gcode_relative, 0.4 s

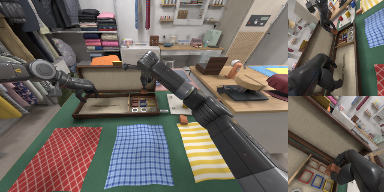R 668 -34 924, 0 0 -100, 100 -8 0, 19, tips 15 29 124, 24 63 126, 7 63 126, -10 43 56, -22 41 51. L 569 260 927, 15 10 -98, -57 82 -1, 26, tips 15 -19 124, 15 -75 125, 6 -43 74, -10 -40 66, -21 -39 59. Base. Head -3 30. Camera 171 -3 1269, 77 -4 -64, -5 -100 1

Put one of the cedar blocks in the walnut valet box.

T1 G91 G1 X15.7 Y53.5 Z-26.1 A-0.1 B0.0 C3.8 S4.4
T2 G91 G1 X0.0 Y0.0 Z0.0 A0.0 B0.0 C0.0 S25.5
